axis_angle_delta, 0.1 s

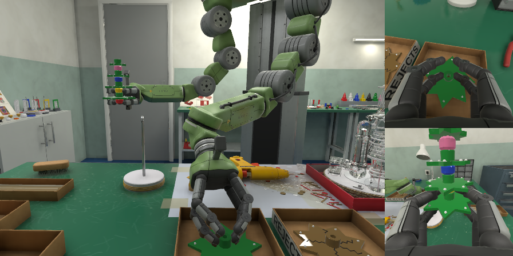R 574 -173 232, 67 74 0, 74 -67 0, 18, tips 18 -17 146, 18 17 146, -18 17 146, -18 -16 146. L 654 323 36, 47 67 -57, 82 -58 0, 13, tips 18 15 147, 18 -14 147, -18 -17 147, -18 17 147. Base. Camera 936 532 270, -69 -70 -18, -72 70 1

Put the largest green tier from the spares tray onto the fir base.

right position: 0.0 0.0 0.0; gripper: 0.3; thumb: 0.1 1.4 -0.6; index: 0.1 -2.1 -0.9; middle: 0.1 -1.7 -0.7; ring: 0.1 1.9 -0.8
left position: 0.0 0.0 0.4; gripper: 1.3; thumb: 0.0 0.0 0.0; index: 0.0 0.0 0.0; middle: 0.0 0.7 -0.2; ring: 0.0 -0.7 -0.2
base: 0.0 0.0 0.0
